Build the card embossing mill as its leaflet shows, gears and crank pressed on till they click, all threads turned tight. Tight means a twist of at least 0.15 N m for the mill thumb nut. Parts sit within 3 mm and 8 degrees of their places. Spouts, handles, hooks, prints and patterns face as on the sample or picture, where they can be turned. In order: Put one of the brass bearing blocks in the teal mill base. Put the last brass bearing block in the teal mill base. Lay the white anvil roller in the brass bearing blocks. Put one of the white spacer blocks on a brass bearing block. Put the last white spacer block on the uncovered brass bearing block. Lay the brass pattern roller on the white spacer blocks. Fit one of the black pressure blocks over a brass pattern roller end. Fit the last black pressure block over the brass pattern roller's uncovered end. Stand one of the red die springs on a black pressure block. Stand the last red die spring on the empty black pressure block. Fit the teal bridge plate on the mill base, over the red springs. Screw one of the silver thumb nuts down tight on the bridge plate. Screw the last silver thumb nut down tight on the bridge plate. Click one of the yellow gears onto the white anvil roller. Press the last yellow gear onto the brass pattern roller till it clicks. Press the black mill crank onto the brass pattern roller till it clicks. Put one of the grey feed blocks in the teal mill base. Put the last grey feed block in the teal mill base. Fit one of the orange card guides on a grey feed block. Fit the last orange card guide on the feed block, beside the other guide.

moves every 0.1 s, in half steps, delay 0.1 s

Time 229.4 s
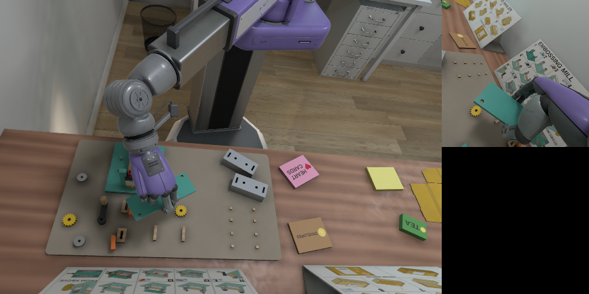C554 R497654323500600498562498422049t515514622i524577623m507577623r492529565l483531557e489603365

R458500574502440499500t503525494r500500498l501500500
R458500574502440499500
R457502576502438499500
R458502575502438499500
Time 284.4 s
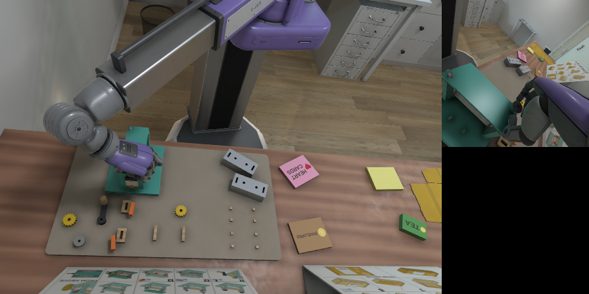C554 R484666339500600500597500522013t517525604i517570606m506536586r492531578l482532570e472612350

R502498499502492499500
hold
R501498502
hold
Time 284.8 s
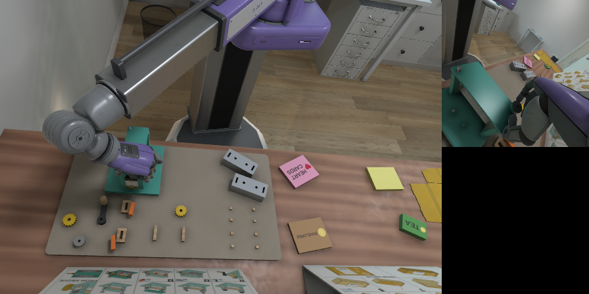C554 R484665339500600500597500526013t517525604i517570606m506536587r492531578l482532570e473613348

Rt500502500i500497500
R501498502500504500500t501505500i501495499
R501498502500512500500i501495499
R501498502500522500500t500504500i501495499
R501498502498534501500i500499500
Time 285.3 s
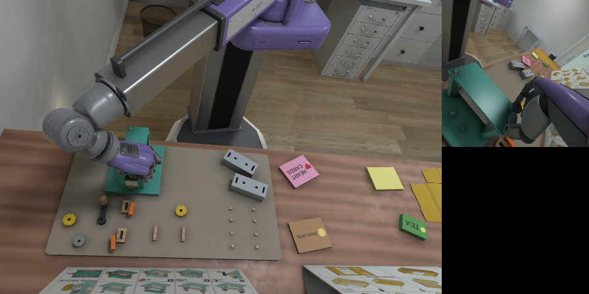C554 R484665339500600501598499521007t518529604i518567605m506536587r492531578l482532570e472612349

R500498500498554501500t500502500i499500500
R498500501500576500500t500498499i500498499
R498500501500598500500t500501498i501495497m500499498r500499497l501500499
R499498503500614500500t500504497i501492496m500498496r500499496l502499496
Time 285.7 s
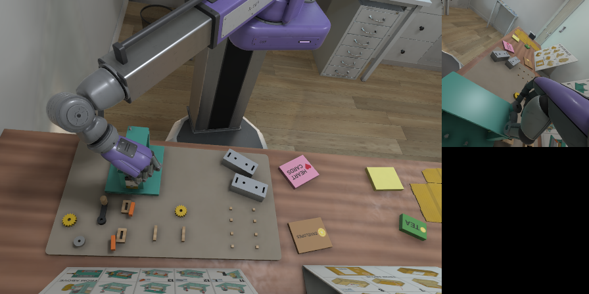C554 R484666339500600501595500467007t517529604i518566605m506536586r492531578l482532570e472612363

R497498504498620501500i501492497m500498496r500499496
R497498504498622501500t501506498i502492497m500498496r500499496l502499496
R498498505499624503500i501492497m500498496r500499496l502500496
R500498504499622503500m500498496r500499496l501500496
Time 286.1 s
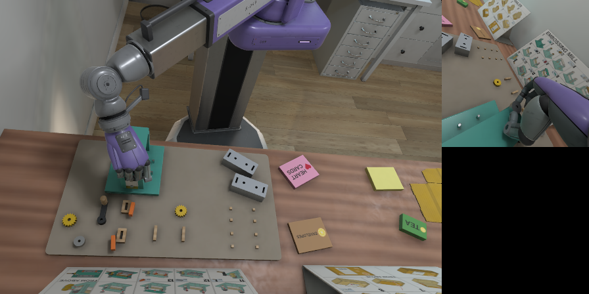C554 R483666340501600501536501407004t518530603i519564605m506534581r492530573l483531565e486612382

R500498504499618503500m500499496r500499496l501499496
R500500504499616503500m500499496r500499496l500499496
R500498500500476500500m500499496r500499496
Rm500499496r500499496
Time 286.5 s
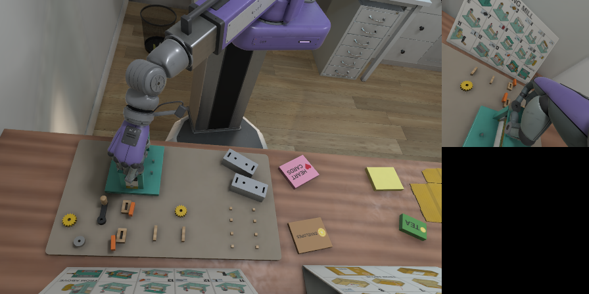C554 R483666341501600503480503402002t517531603i518565605m507532576r492529569l483530560e499611387

Ri502491496m500499496r500499496l501501498
hold
Rt498506497m500500497r500500497l500501499
R504500500498500496500t499504498i501494497m500500499
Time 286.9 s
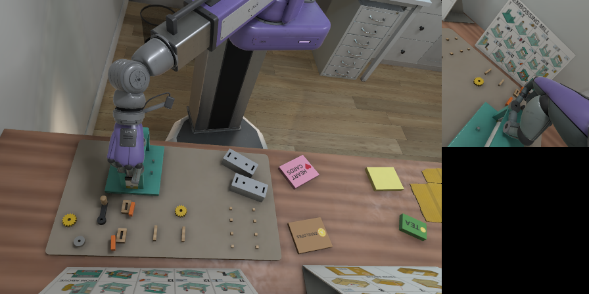C554 R483665340501600501505501400002t519531604i518565605m507531573r492528566l484531557e493611386

R503500501499498483500t500501499i500498499m500500501r500500501
R503500501500498467500t501500500i500501500l500499501
R503502501501498451500t501499500
R503502501502498444500t501498500i500501500
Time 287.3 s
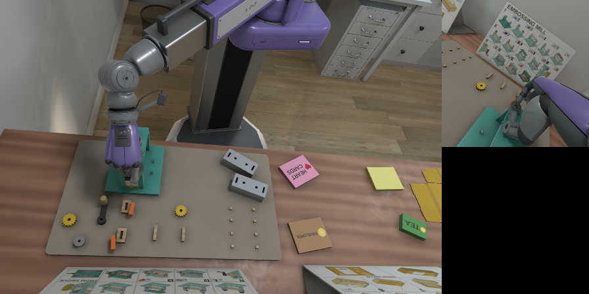C554 R484666340522598501506500400004t519530604i518566605m507531573r492528567l483530558e485614385

R500502500504498447500
R500500500503498459500t500495501i499503500
R500500500502498477500t499495500i499504500
Rt499497500m500501502r500500501l500500502
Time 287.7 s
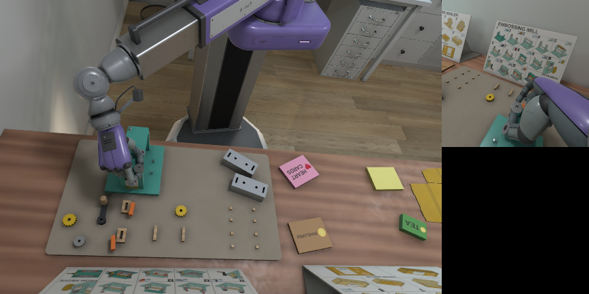C554 R485666340549587503507500400009t519526604i517569605m507531573r492528567l483530558e473619383

Rm500502507r499502505l500500504
R501498502500500500500t499500500m500503509r499501505l500501507
Rm500503509r500501505
R498498501t499500500m500503507r500501503l499503506
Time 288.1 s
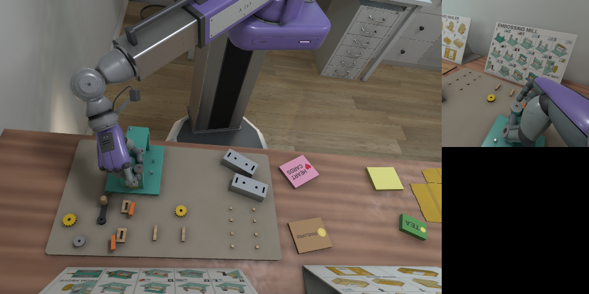C554 R485666340550587503507500400013t518525604i517571606m507534582r492529573l483530564e472619383

Rm500501503r500501503l499502506
Rm500501503r500501503
R500500500l500500504
Rr500501502l500500502
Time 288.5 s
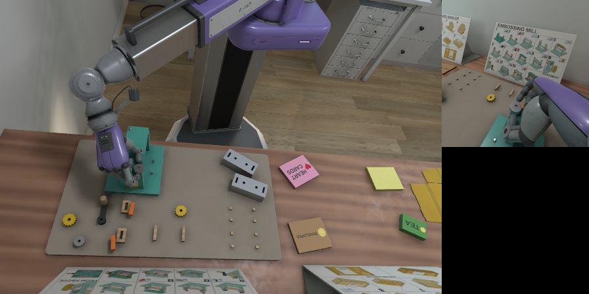C554 R484666340550587503507500400013t518525604i517571606m507535586r492530577l482532570e472619383

hold
Rt500502500i500498500
Rt500505500i501495500
hold
Ri501495499
Rt500502500i501495499
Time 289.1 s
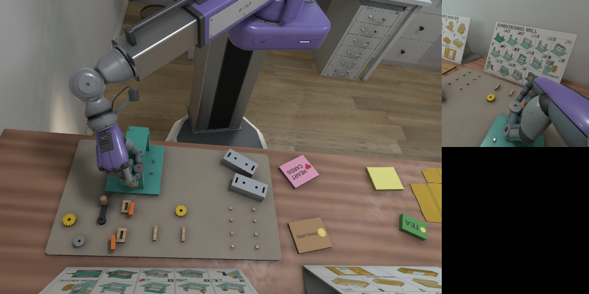C554 R484666340550587503507500400007t518529604i518567606m507536586r492531578l482532570e472619383

Ri500499500
Rt500502500
Rt501504498i501493497m500500499r500500499l501500500
Rt501513493i503483490m500499497r500499496l501500497
Rt502522487i505476482m500498496l502499496
